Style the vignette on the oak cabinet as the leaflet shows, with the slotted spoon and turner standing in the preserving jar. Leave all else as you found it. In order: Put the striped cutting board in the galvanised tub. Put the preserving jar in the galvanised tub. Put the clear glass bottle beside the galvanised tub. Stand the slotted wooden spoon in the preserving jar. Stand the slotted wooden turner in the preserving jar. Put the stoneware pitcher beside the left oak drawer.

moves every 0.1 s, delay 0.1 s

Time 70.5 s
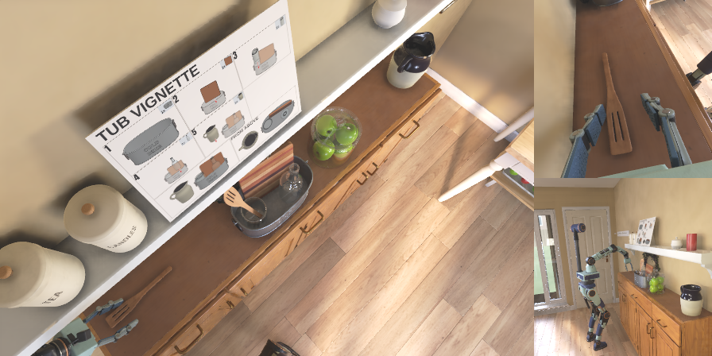C569 R387776247548577543568499427070e437695209

R492505508
hold
hold
hold
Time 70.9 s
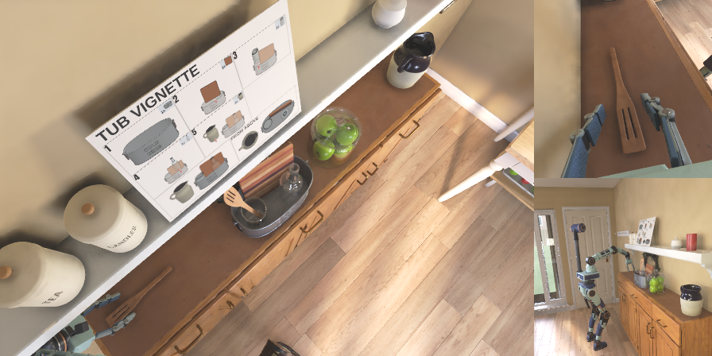C569 R385777249547577544569500427070e435698209

hold
hold
R499501500500500500497
R499503499
R499505498
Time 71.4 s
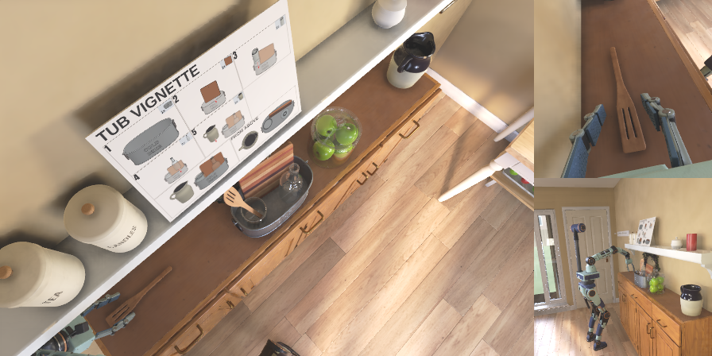C569 R385778249547577544569500427066e435698209

R498505498e499506502
R498506498500500500487
R499506499
R499506499
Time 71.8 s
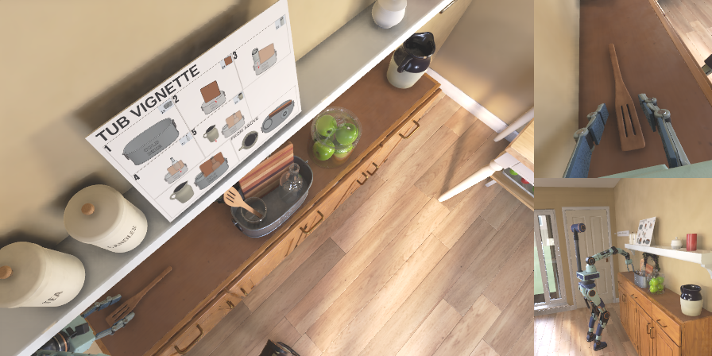C569 R384780248547577544569500427053e435700209

R500505499
R500506500500499500500
R500506500
R500500500500500500497
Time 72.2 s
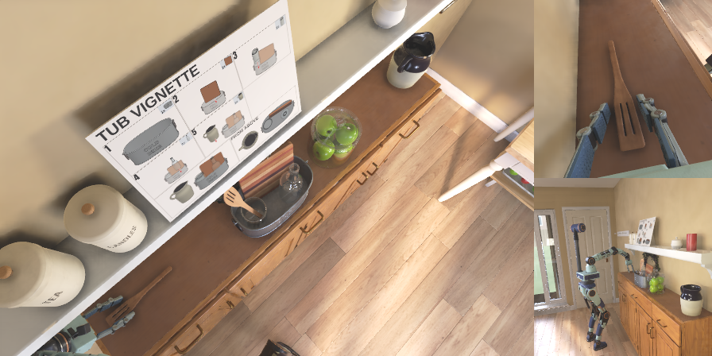C569 R384782248546577545569500428053e434701209

R500500500500500500496
R500500500500500500509
hold
hold
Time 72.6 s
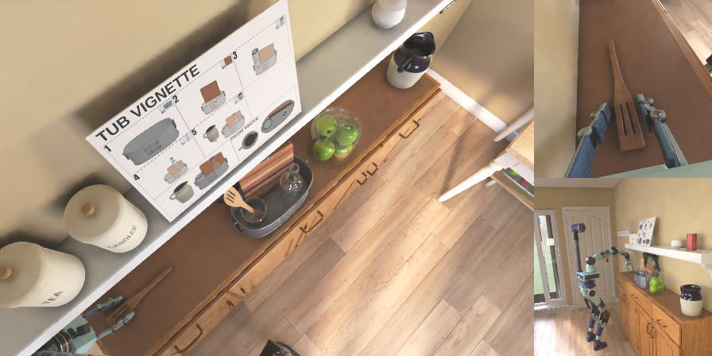C569 R384782248546577545569500428052e434701209

hold
R500500500500500500460
R500500500500500500460
R500500500500500500460
R500500500500500500460
R500500500500500500490
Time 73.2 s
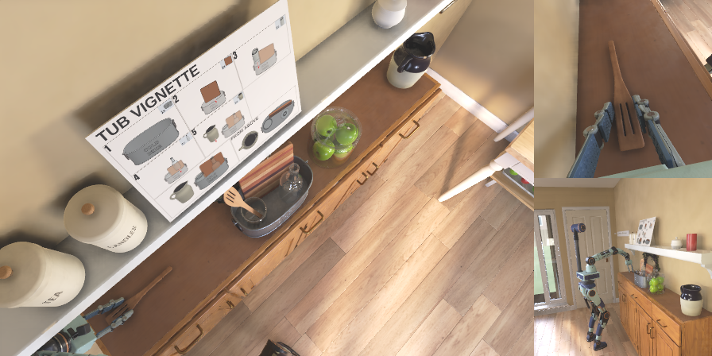C569 R384782248546577545569500428037e434701209

R500500500500500500490
R500500500500500500490
R502492498
R505481496
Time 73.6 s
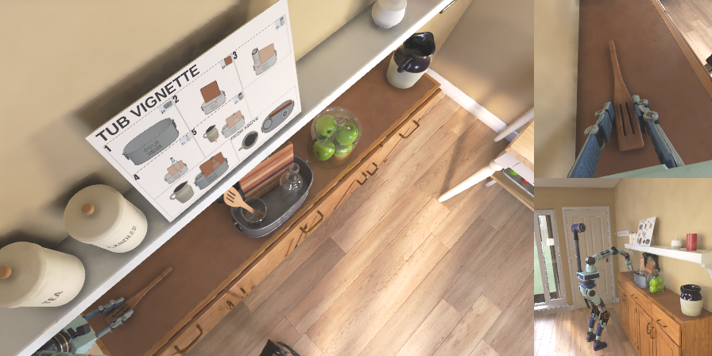C569 R384782248546577545569500428037e435700209

R518478489
R535485481501501500500
R547488481502503501500e532459512
R550486487502505502500e536461512
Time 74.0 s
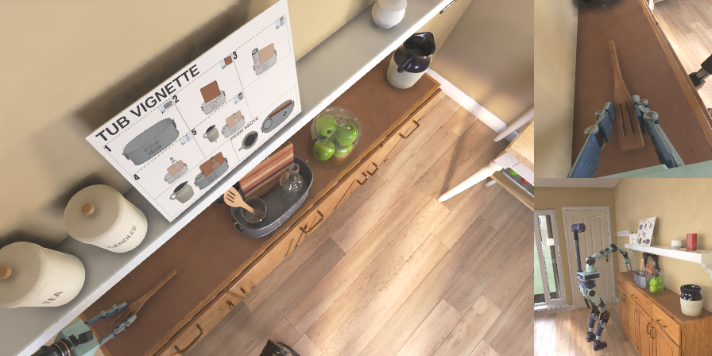C569 R394774242545576546569503428037e445684212

R550482496501506504500
R548479504501506506500
R546475511501507508500
R542472517501507509500
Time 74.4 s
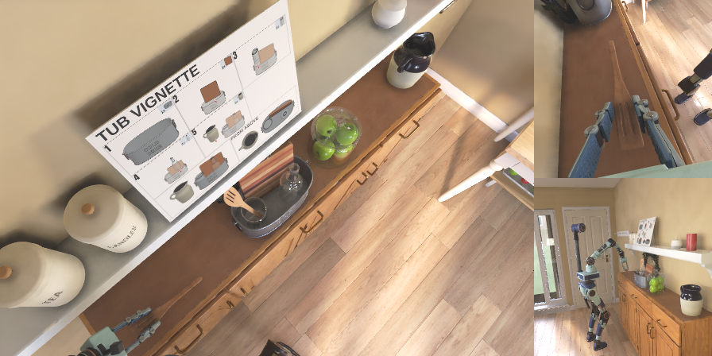C569 R416766241542578546563511423037e465665214

R538470522501507511500e553464492
R536468526501506512500
R533468527499506513500
R531467528499506514500
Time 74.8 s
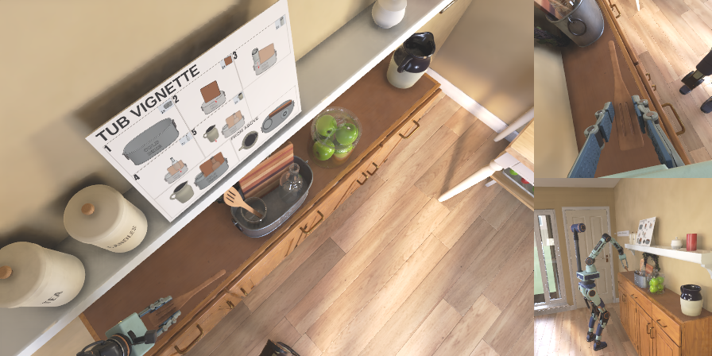C569 R432753251532584543553522418037e488649207

R529466529499505514500
R527465530498505515500
R526465531497506516500e533485469
R525466531497506516500e527490474
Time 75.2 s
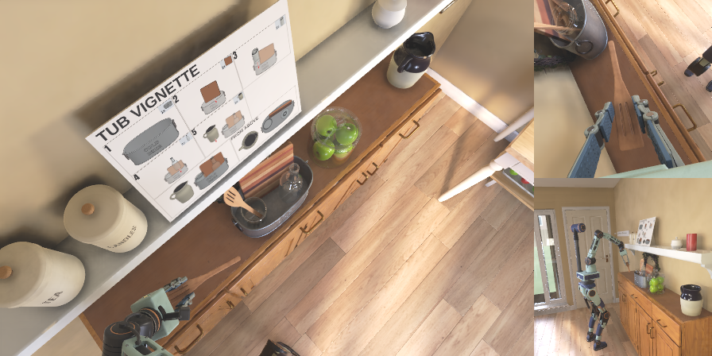C569 R445738264515591538540530413037e505640193

R525465531497505517500e522493478
R526464532496505518500e521496485
R526465532495506519500
R525466533494506519500
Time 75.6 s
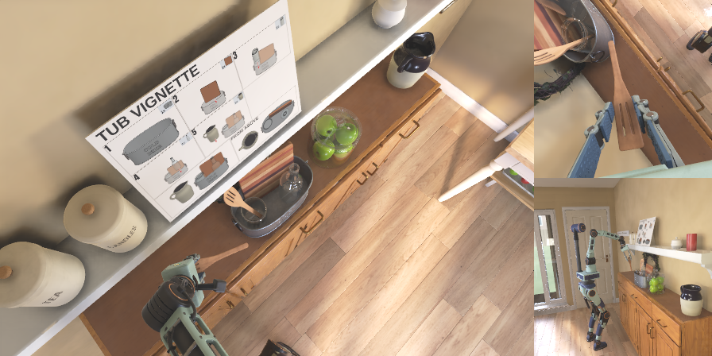C569 R456723277493594533524534409037e515638186

R526467532493505520500
R527467533493506521500
R528470533492506521500
R529472534492506522500
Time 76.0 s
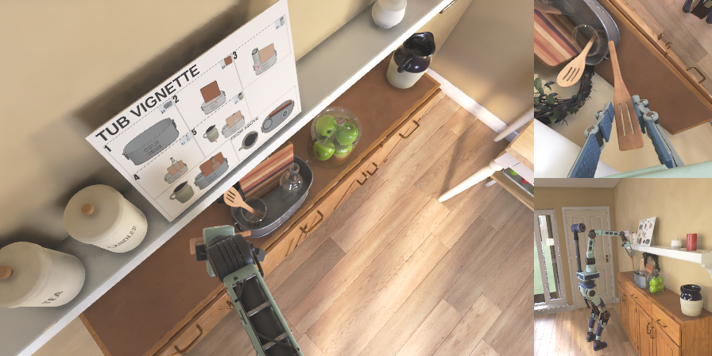C569 R468708291466591525506529404037e529644195

R532476535492507522500
R535479535491508522500e537534535
R535486534491507521500e533537534
R536493535492507520500
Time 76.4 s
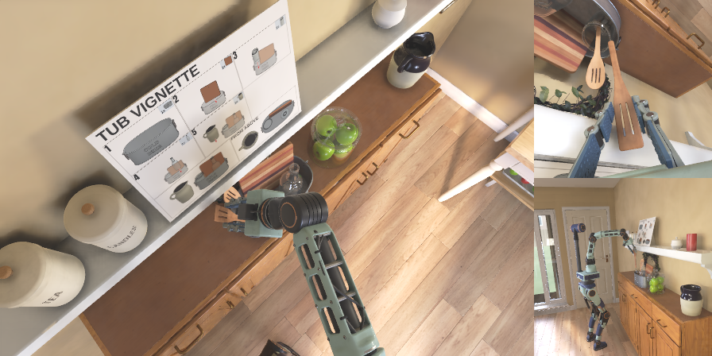C569 R482697306440578519489515402037e544658210

R530498529494506516500
R522501520496505512500
R511501511498503506500
R504500504499502502500
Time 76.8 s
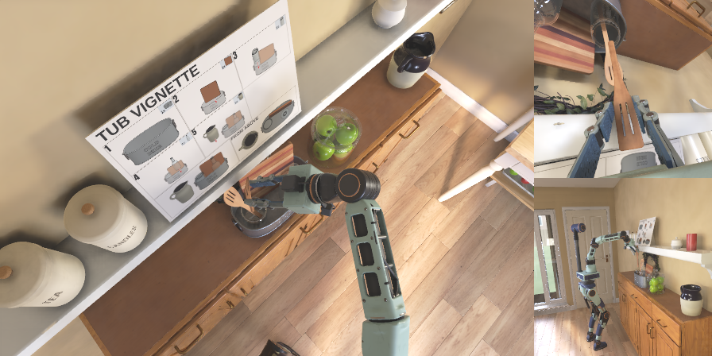C569 R494696317426564519479504402037e550668218

hold
hold
R500513498
R499526496499499500500
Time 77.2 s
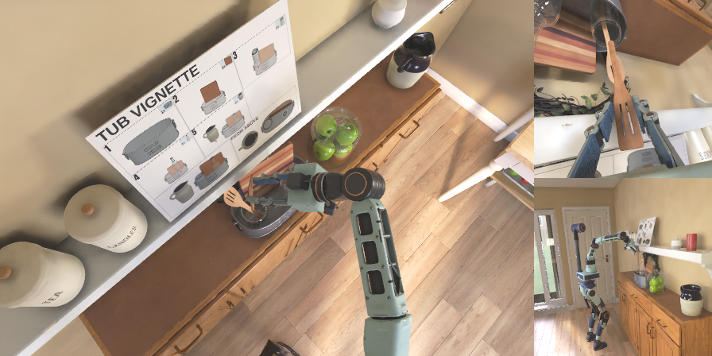C569 R495696317426564520478504403037e551668217

R499535495
R499540495498500500500
R499541497497500500500
R499541500496500500500
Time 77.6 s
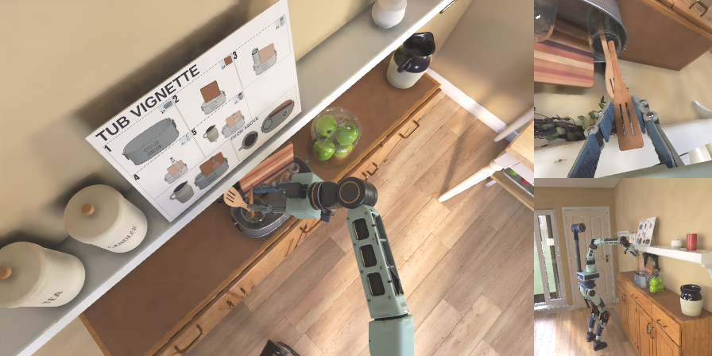C569 R494712315425564517478501402037e555671216

R499539505494500500500
R498537509493500500500
R499534512492500499500
R499528513491500499500
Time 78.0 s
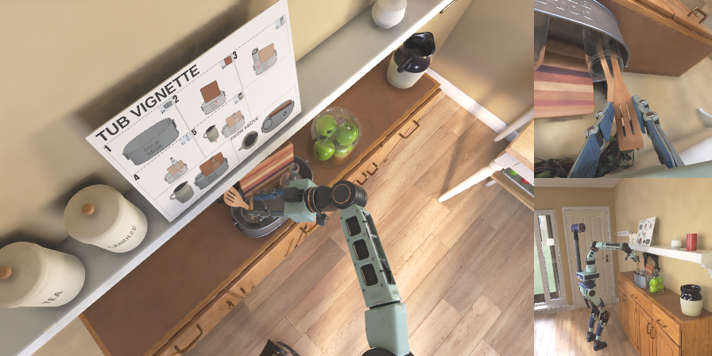C569 R494729318425565511479492403037e554680224

R499521512492500499500
R499516510494501499500
R500508506497501500500
R500502502499500500519
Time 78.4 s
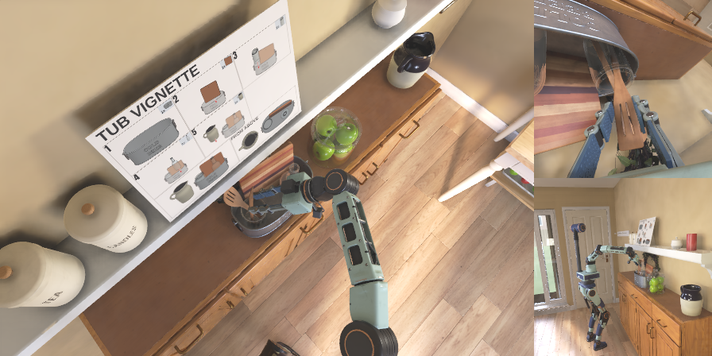C569 R493737322426567504478482404037e549687232

hold
R500500500500500500500
hold
hold
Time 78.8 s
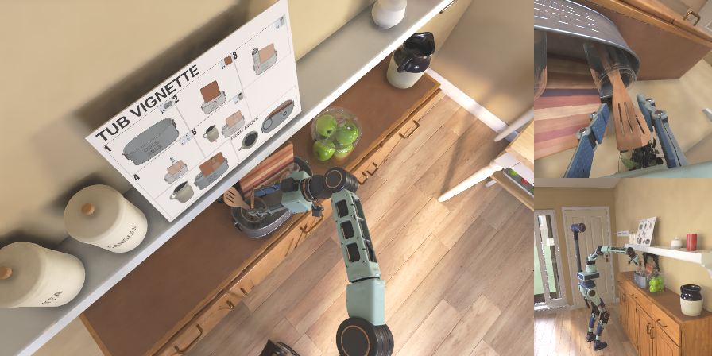C569 R493737323425567504479481404056e549688233

hold
hold
hold
hold
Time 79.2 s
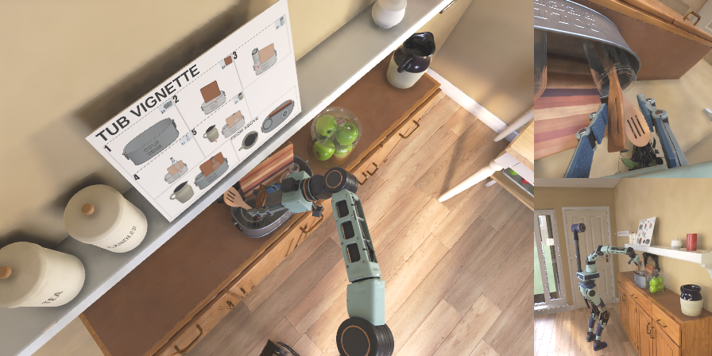C569 R493737323425566504479481404056e549688233

hold
R511499498
R523497495500501500509
R528496494500506499500
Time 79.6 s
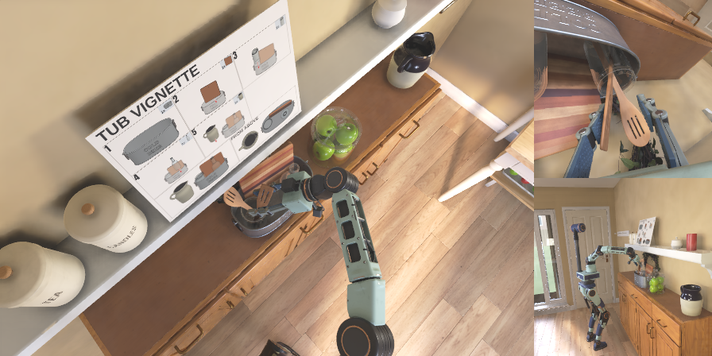C569 R496737322425567504478481404056e551687231

R524495494501512498524
R515494494501519497500e521468461
R508493494501523497520e514461456
R503493493501525496500
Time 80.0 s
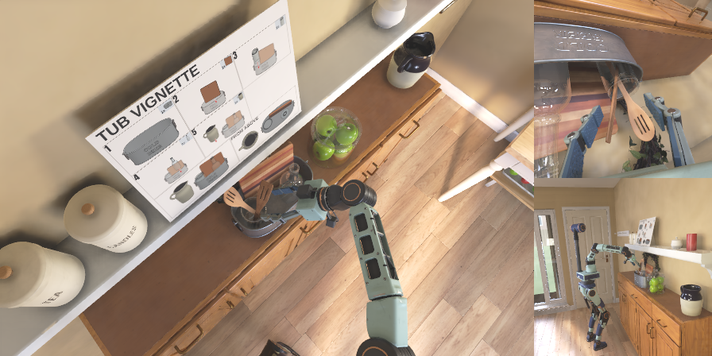C569 R505735320430568521458483411082e559674216

R502493493501525496525
R503493493502525496500
R504493494502525496525
R503493494501525496500
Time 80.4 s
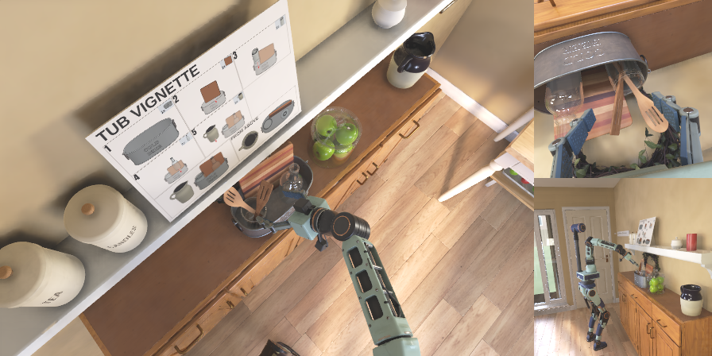C569 R507732317447571546426489433112e552656199

R503493494501526496521
R503493493501526496500
R503494493501524496500
R503494494500523496500
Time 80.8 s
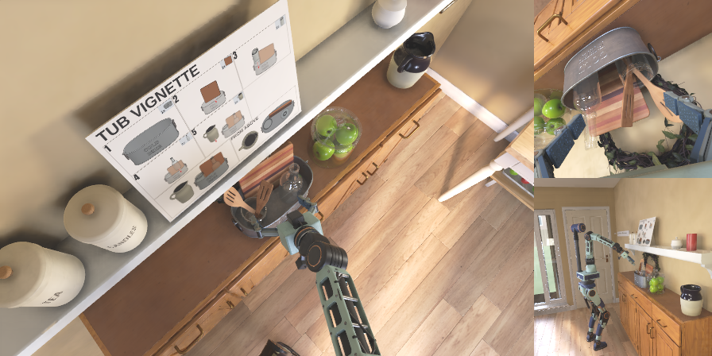C569 R508729314473572564406494466137e531642188

R504493494500522496500
R503493495501518496500
R502495497501513497500
R501498498500507499500
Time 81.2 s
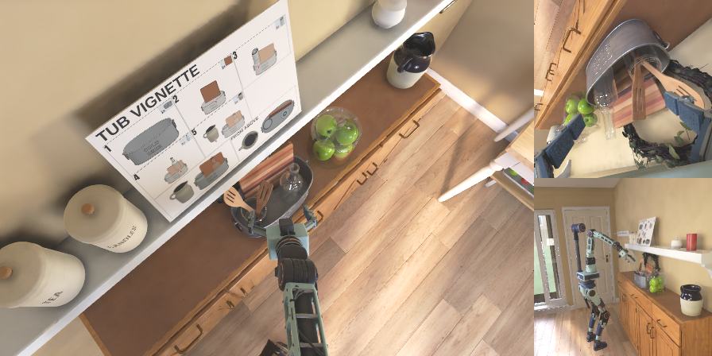C569 R509726311496572569400499495137e514637184

hold
R501500500
hold
hold
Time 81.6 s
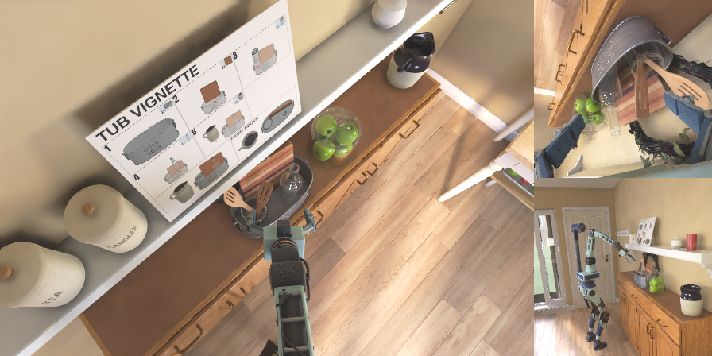C569 R509726311499572569400499499137e513637184

B500499500
B499498500
B497496500
B496493500
B495491500
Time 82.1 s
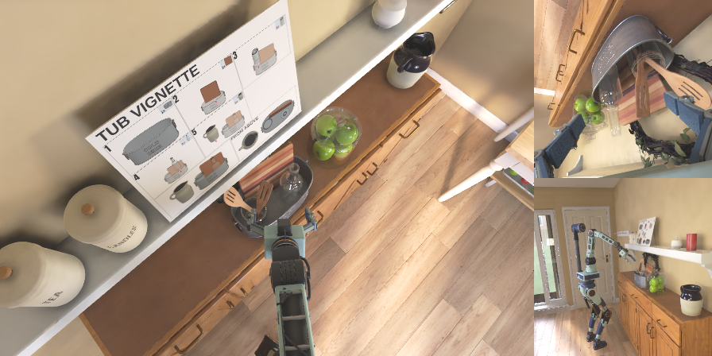C569 R511726312499572569400500499137e514637185

B495490500
B494488500
B492486500
B491484500
